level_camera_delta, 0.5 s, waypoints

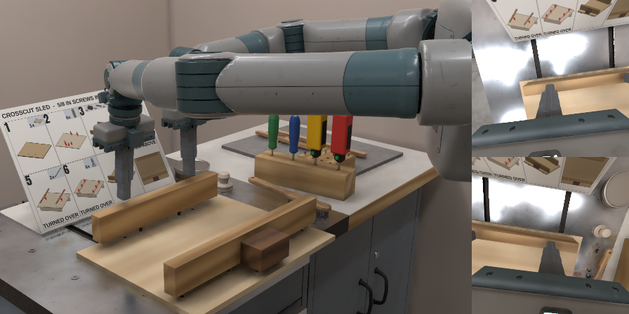R -108 509 1390, 0 100 0, 65 0 76, 0. L -238 508 1238, -7 99 7, 66 0 75, 0. Base. Camera 624, 0 32 95, 100 -1 0

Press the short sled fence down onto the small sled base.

R501506497500500500501 L501506500 B500500500
